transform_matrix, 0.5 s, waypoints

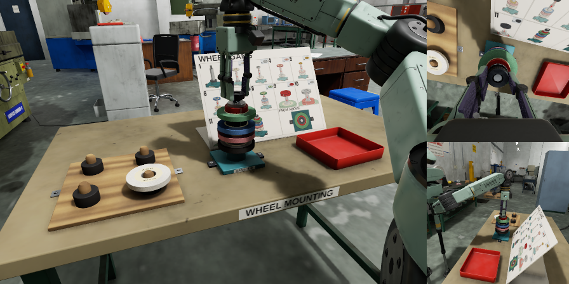R 750 -96 192, 0 0 -100, 5 -100 0, 41. Base. Camera 188 247 359, 81 -40 -42, -45 -89 -3
matrix: 0.999 0.053 0.004 0.750 0.053 -0.999 -0.001 -0.096 0.004 0.001 -1.000 0.192; gripper: 0.041
base: 0.000 0.000 0.000

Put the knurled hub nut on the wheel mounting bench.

matrix: 0.962 0.273 0.003 0.750 0.273 -0.962 0.000 -0.096 0.003 0.000 -1.000 0.197; gripper: 0.032
